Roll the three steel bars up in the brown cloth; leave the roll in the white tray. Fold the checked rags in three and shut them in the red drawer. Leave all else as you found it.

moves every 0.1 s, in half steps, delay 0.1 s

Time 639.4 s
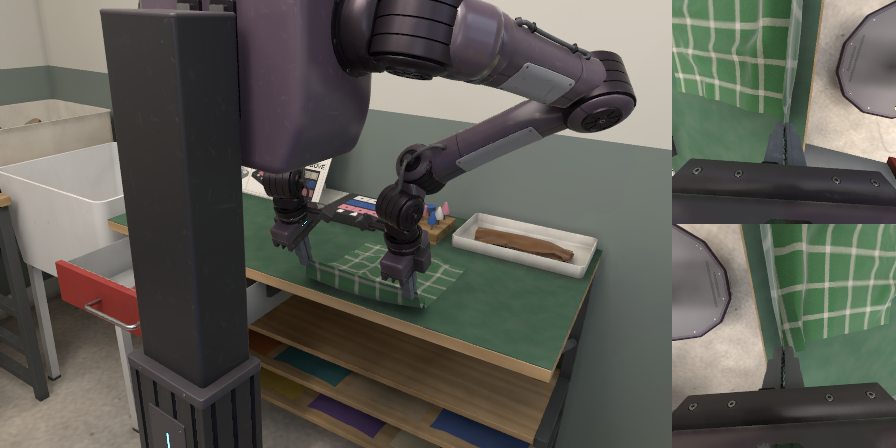C523 R539634484519594528552466578002e590528444 L486634519519594529448534422002e435529555

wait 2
R498496496502500499500 L498496496502500499500
R497492495503500496500 L497492495504500498500
R496486491506500495500 L496486491504500496500
R493480490507500496500 L495480489506500495500
R494478492507500496500 L493478490507500496500
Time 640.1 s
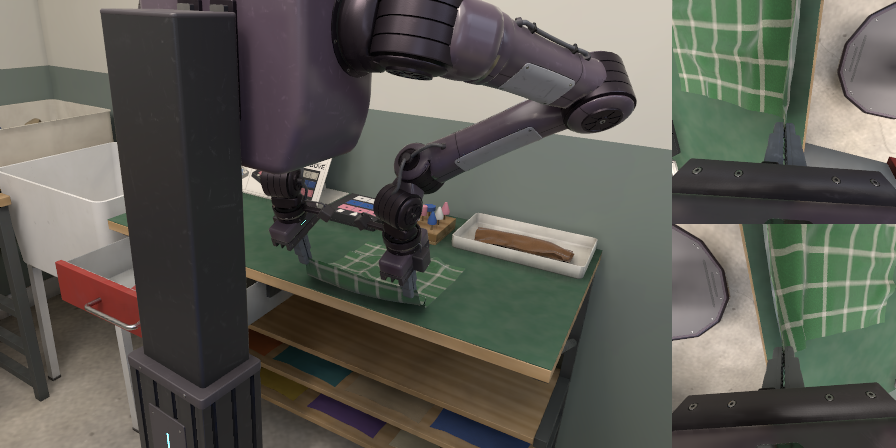C523 R539632483521593531551463577002e591528443 L486632517521593531448537423002e435529555

R496476493 L496476491
R499478498498500501500 L502478499498500501500
R504480504491500504500 L506480508492500506500
R508480512483500511500 L512480514483500511500
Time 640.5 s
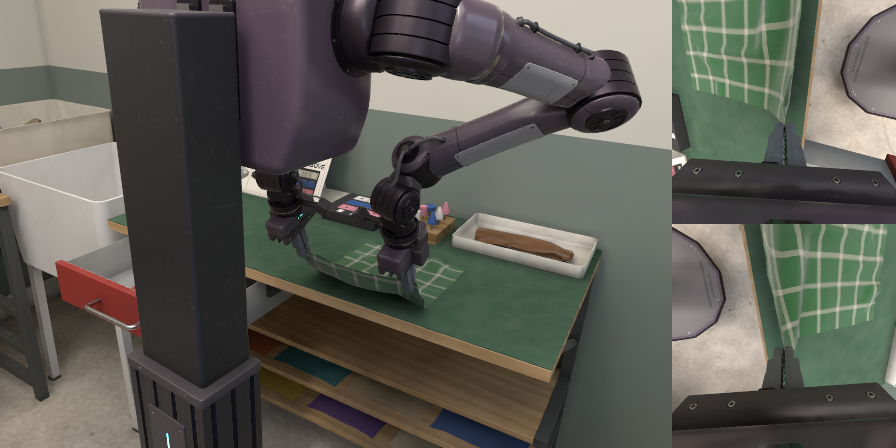C523 R538627482521592533551461577002e591527442 L485627516522592532449539424002e434530555

R513482518476500514500 L514480520477500516500
R515484522475500517500 L516484523477500516500
R515486522477500516500 L517486525477500516500
R519490524478500513500 L520490528478500515500
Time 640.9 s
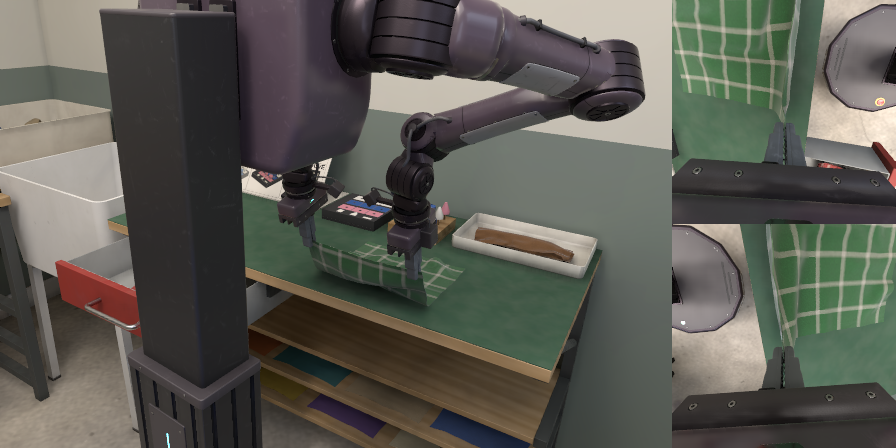C523 R541624486512598517554479582002e592523442 L488624521512598518445521419002e432524556

R520494528479500512500 L521494530480498514500
R520498531482502513500 L521500530482498513500
R520502532484502512500 L521504530483500511500e527490500
R521508530485500510500 L523506529485500510500e527494500
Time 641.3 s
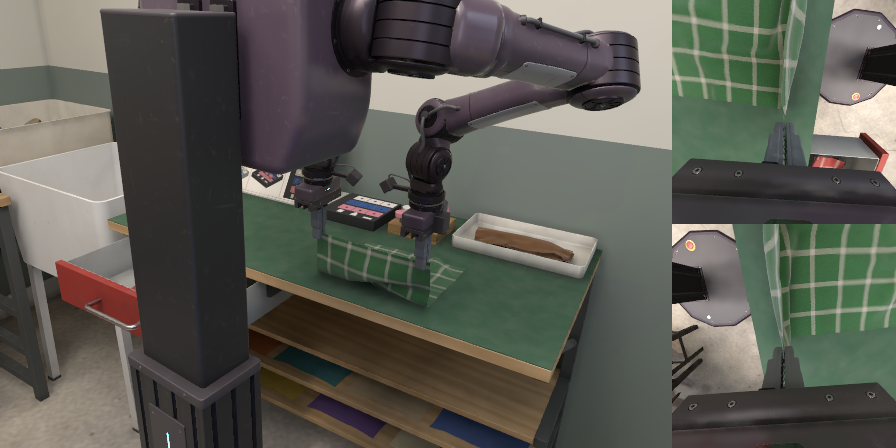C523 R546623493501600501556498583002e592521445 L493623528501600502445502417002e434521557

R521512530487500509500 L521510530485500510500e528504497
R520514528487500509500 L520516528487500509500e531508496
R520516528487500509500 L520516528488500508500e539508494
R518520527488500508500 L520518526488500508500
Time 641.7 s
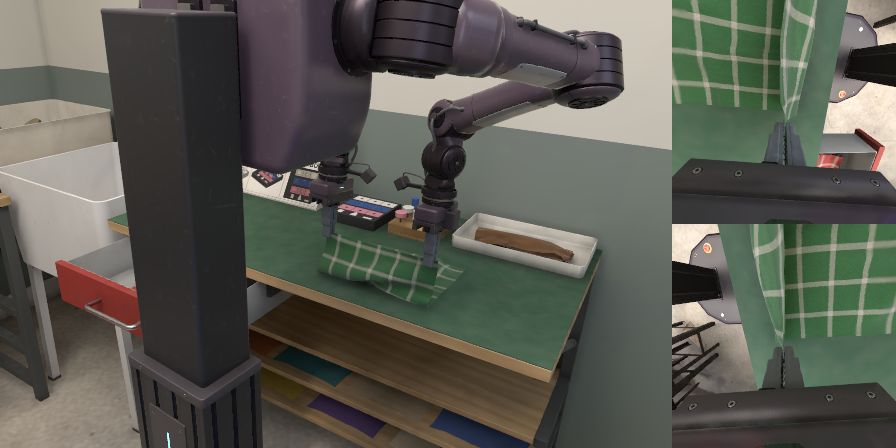C523 R551626501493599489555513582002e587522453 L499626536493599489445487417002e442521556

R518524522490500507500 L517522525488500508500
R517526521490500507500 L515526522490500507500
R514526520490500507500 L513528518490500507500
R512526516490500507500 L512526516492500506500
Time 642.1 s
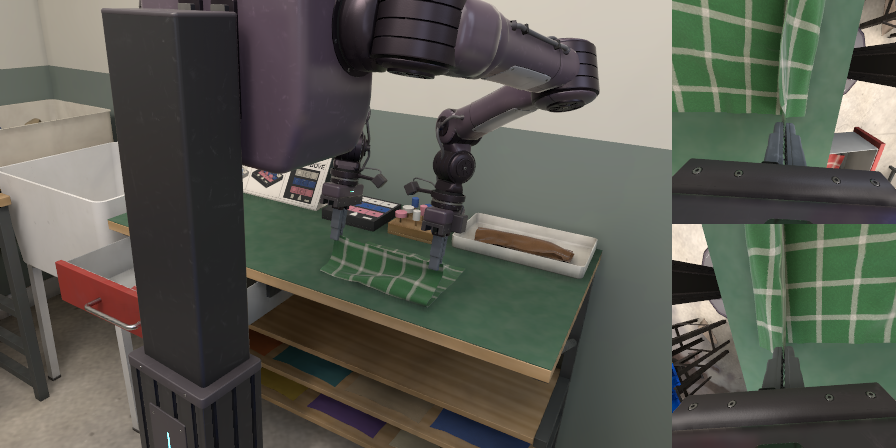C523 R555631506487597481554523581002e583525459 L502630541487597481446477419002e448524555

R512526514491500504500 L510526515491500504500
R508526512493500504500 L508526512493500504500
R507524510495500503500 L507524510496500504500
R505522506496500502500 L505522506497500504500
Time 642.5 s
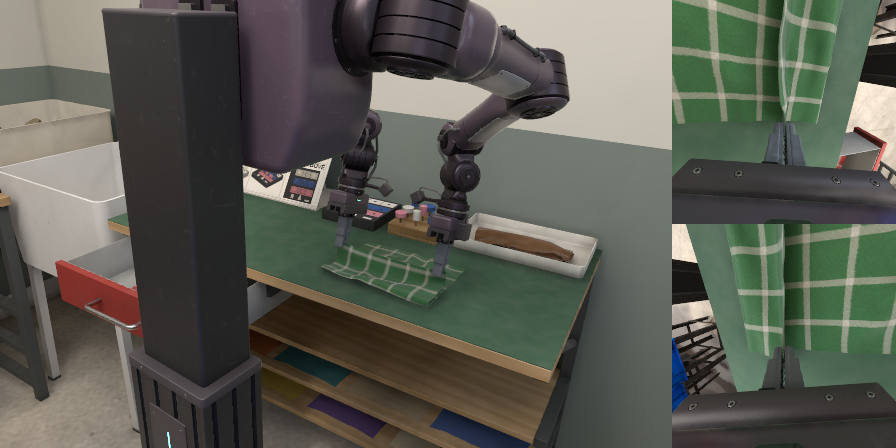C523 R557637510483595474553531579002e576529466 L505637545483595475447470421002e456528551

R504518503496500502500 L502518504496500502500
R501512502 L502512504
R500506500 L501508502498500501500
R499502498
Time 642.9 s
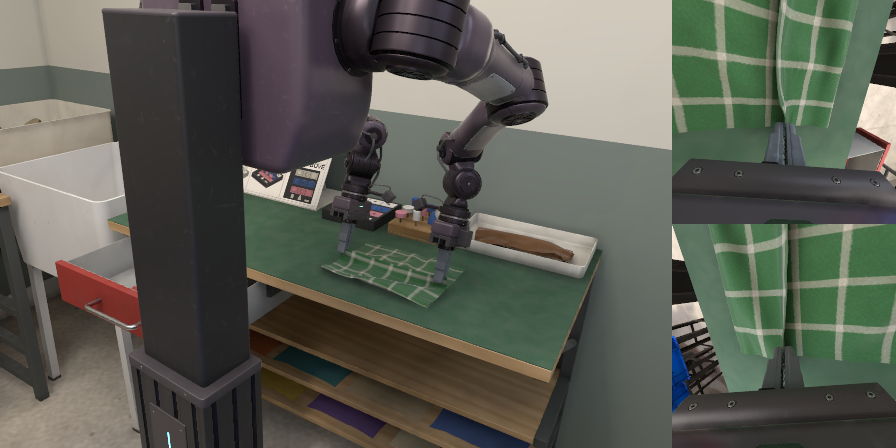C523 R558641512482594472553534578002e570532470 L506641546482594472448466422002e462532548

hold
hold
hold
hold
R500498496498500501500
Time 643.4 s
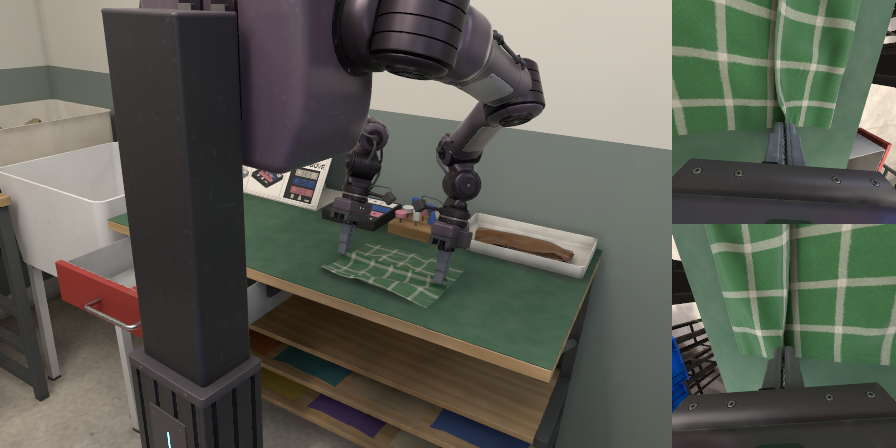C523 R559642512482594472553533578002e569532470 L507642546481594472448466422002e462532547

hold
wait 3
R498498496500500500525 L498498496500500500525
hold
hold
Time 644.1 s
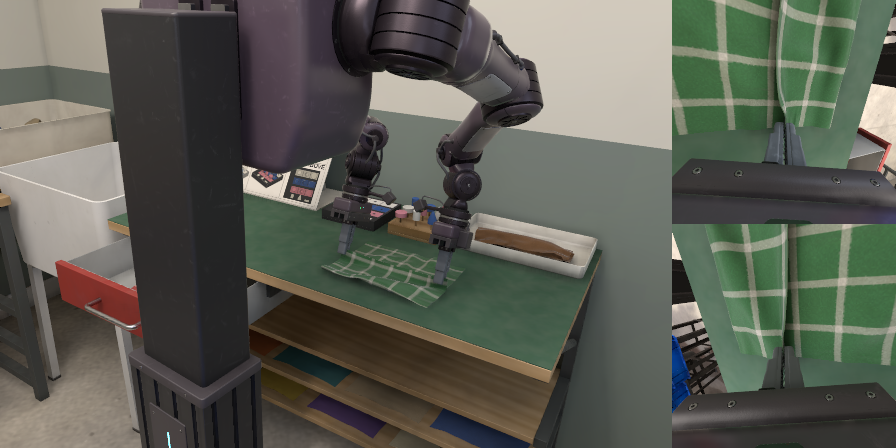C523 R559642512481594471553534578002e569533471 L507642546481594472448466422002e462532547

hold
hold
hold
hold
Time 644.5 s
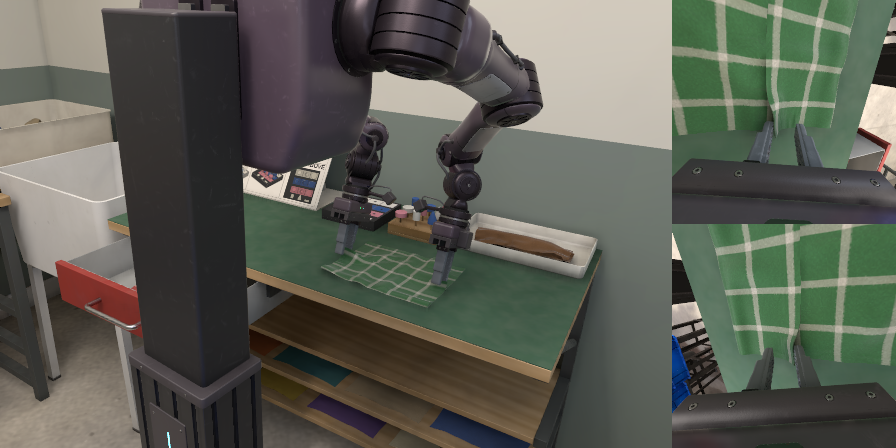C523 R559642512481594471553534578027e569533471 L507642546481594472448466422027e462532547

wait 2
L497498499
R499498498 L498498501
R502498499502500499500 L501498502
R504496503504500498500 L504498504504500498500
R506494508505500497500 L506496508505500497500
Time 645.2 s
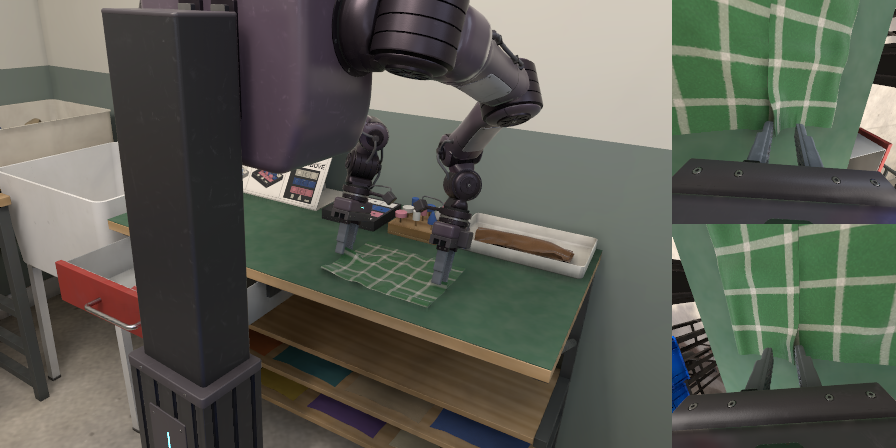C523 R559642512482594472553534578027e569533471 L507642547481594472448466422027e463532547

R511492513507500496500 L509492513507500496500
R514490520510500493500 L514488520510500493500
R517488525512500492500 L519488524512500492500
R521486530513500491500 L523486529513500491500
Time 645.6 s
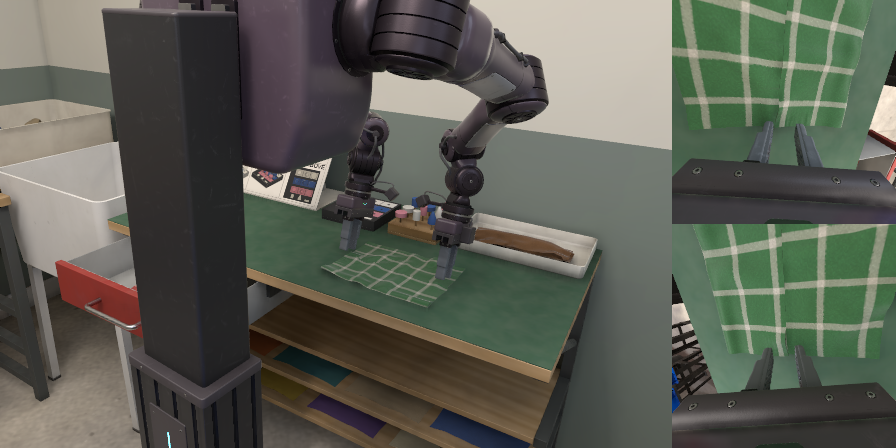C523 R562640516485596478554526580027e570531470 L510640551485596478447474420027e462530548

R524488535515500490500 L528488533515500490500
R527492540515500490500 L529492537515500490500
R529498541513500491500 L532498538515500490500
R530502543513500491500 L534502541513500491500
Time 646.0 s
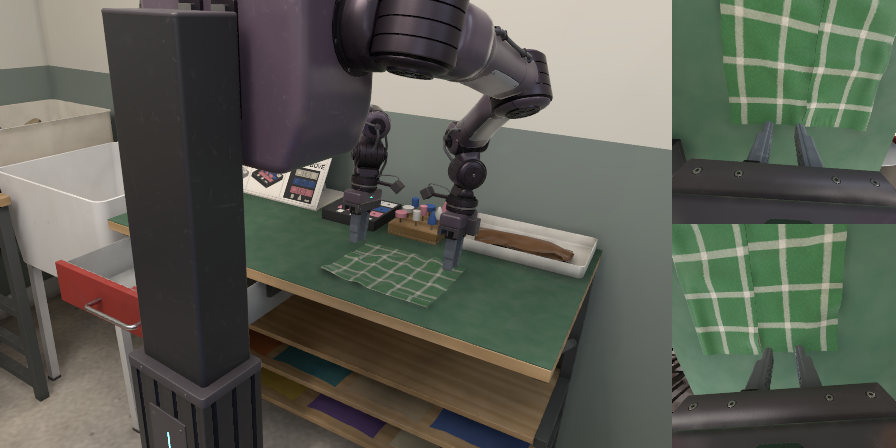C523 R568638525492599489555514582027e572529470 L516638559492599489445486417027e462528549

R529504541513500491500 L530504539512500492500
R528502538512500492500 L528504535512500492500
R520500531510500493500 L522502527510500493500
R512500519506500495500 L513500518506500495500
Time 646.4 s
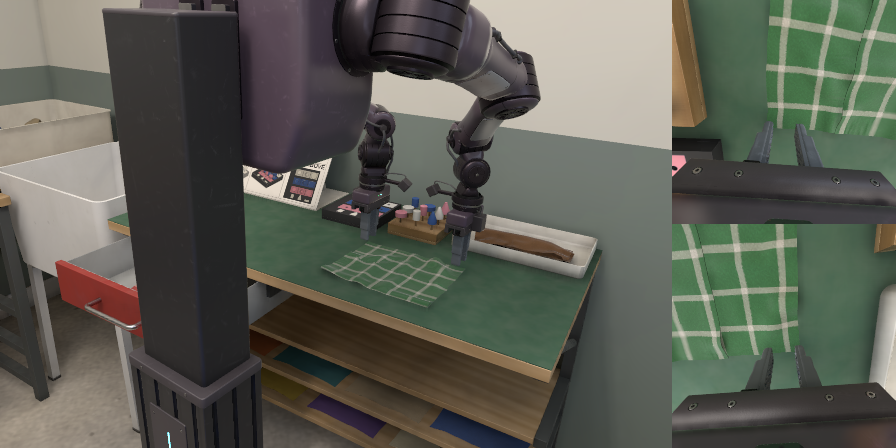C523 R574639535498600497556503583027e568530473 L524640568498600498445497417027e466529547

R506500508504500496500 L506498508
L501498502502500499500
L499498498502500499500
hold
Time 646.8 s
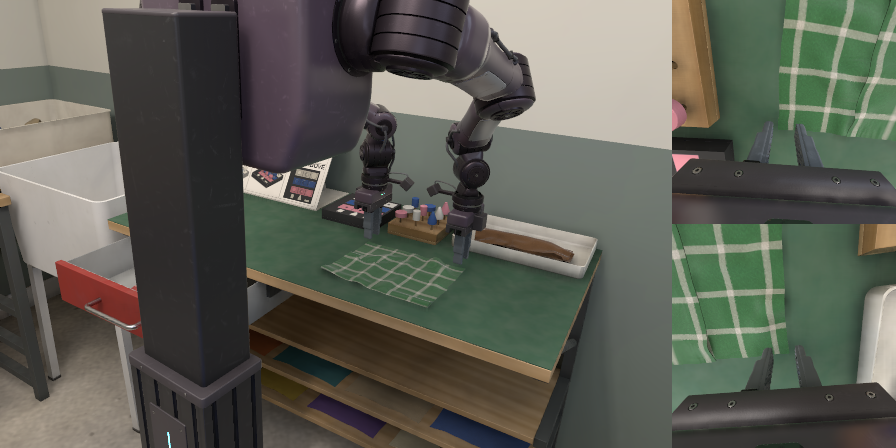C523 R576640537501600500556500583027e567531474 L525640570500600500444500417027e467530546

hold
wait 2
L496496496
hold
hold
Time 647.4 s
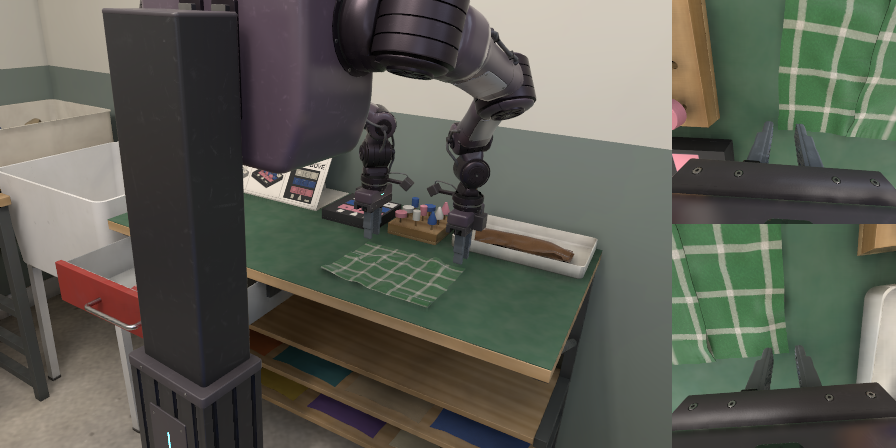C523 R576640537501600500556500583027e567531474 L525640570500600500445500417027e467529546

hold
R498500496 L498502496
R498504496 L498504496
R497510495 L498510496
R496512496 L499514498
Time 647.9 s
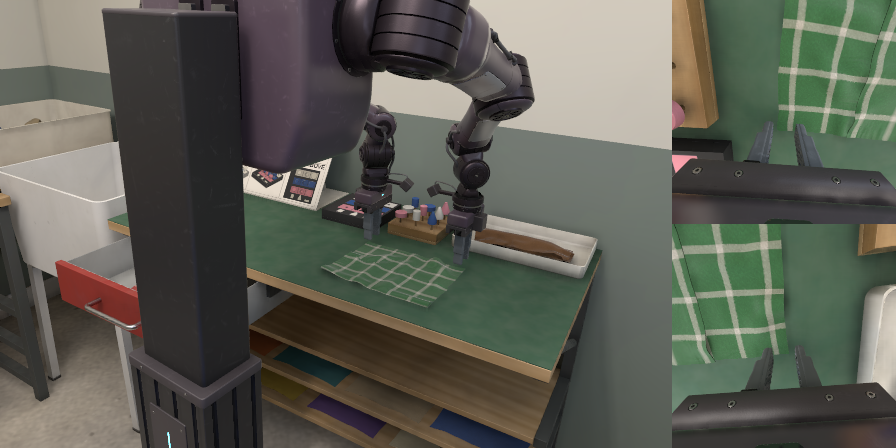C523 R576641537501600500556500583027e566531474 L525640570500600500445500417027e467530546

R496514496 L499514498
R496516496 L496514497
R497512495 L496514497
R497508495 L497510499
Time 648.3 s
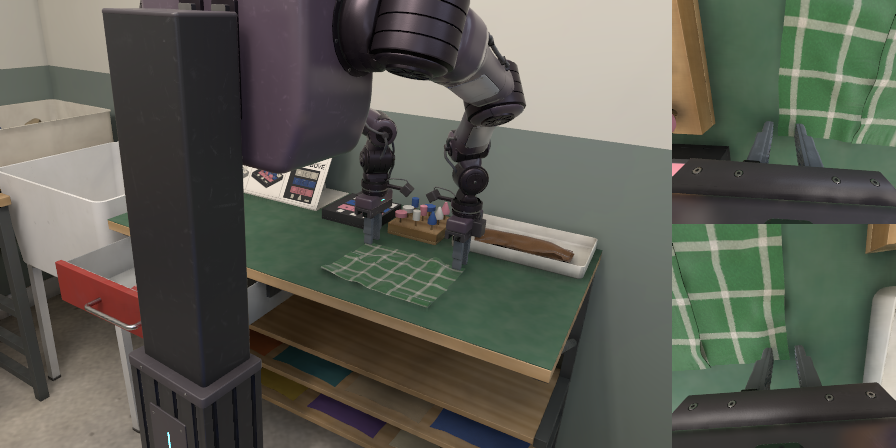C523 R576644537500600500556500583027e563534475 L525644570500600500444500417027e469532544

R497506495 L498504496
L497502495
hold
hold
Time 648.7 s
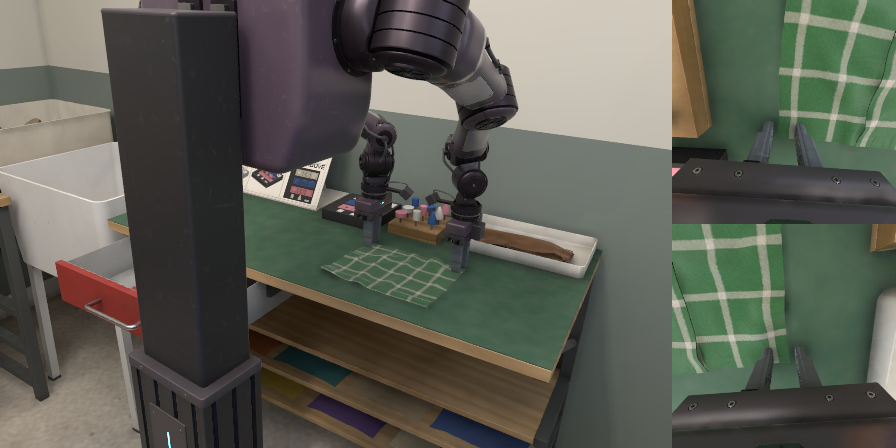C523 R576646537500600500556500583027e561535476 L525646570500600500445500417027e470534542

hold
R499502494500500500497 L498502496500500500497
hold
R497502495500500500493 L496502496500500500493
R497502495
